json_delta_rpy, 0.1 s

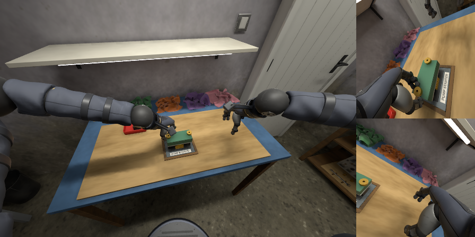R 491 -243 185, 0 1 -100, 100 0 0, 70, tips 15 4 124, 24 89 125, 6 89 125, -10 40 66, -21 39 60. L 491 34 119, 0 0 -100, -83 55 1, 29, tips 15 -24 124, 24 -68 125, 6 -69 125, -10 -40 66, -21 -39 59. Base. Head -2 43. Camera 133 -2 566, 73 -2 -69, -3 -100 0

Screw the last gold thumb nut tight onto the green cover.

{"left": {"rotation": {"roll": 0.0, "pitch": 0.0, "yaw": 11.7}}}
